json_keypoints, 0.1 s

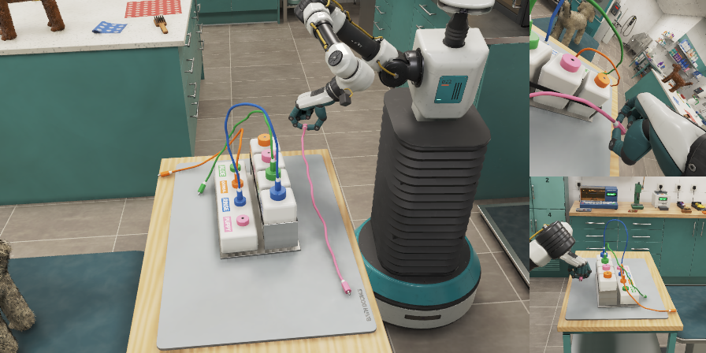R 352 -480 1003, -7 -18 -98, -15 -97 19, 3, tips 18 33 106, 19 57 109, 7 45 61, -10 43 55, -22 42 51. Base. Camera 1667 -525 1741, -82 -4 -57, -4 100 -3
{"arm": {"points": [361.1, -458.1, 1120.5, 354.2, -468.9, 1000.6, 350.8, -490.9, 1005.0], "thumb": [17.5, 33.5, 106.4], "index": [18.9, 57.1, 108.8], "middle": [6.7, 45.2, 61.2], "ring": [-10.3, 43.5, 55.3], "little": [-21.8, 41.8, 50.5]}, "base": [0.0, 0.0, 0.000]}

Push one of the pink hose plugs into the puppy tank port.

{"arm": {"points": [358.6, -455.3, 1133.0, 368.9, -473.7, 1014.4, 364.1, -492.6, 1018.6], "thumb": [18.4, 44.2, 100.6], "index": [21.4, 42.0, 99.2], "middle": [6.2, 45.2, 62.1], "ring": [-10.8, 43.1, 54.8], "little": [-21.3, 41.7, 50.8]}, "base": [0.1, 0.2, 0.000]}
